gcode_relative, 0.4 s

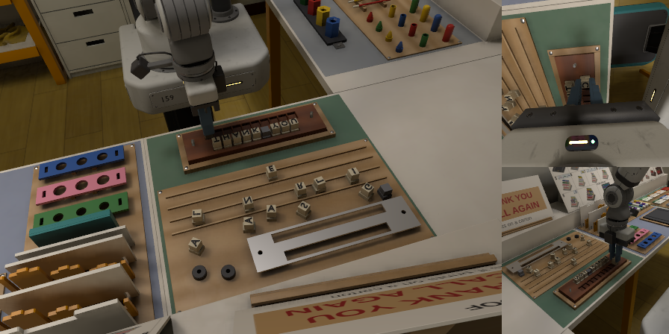R 365 23 848, 0 0 -100, -100 0 0, 14. Camera 922 -12 1349, -64 13 -75, 27 96 -6

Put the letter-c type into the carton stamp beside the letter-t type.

G91 G1 X-0.3 Y0.0 Z-7.6 A0.0 B0.0 C0.0 S0.0
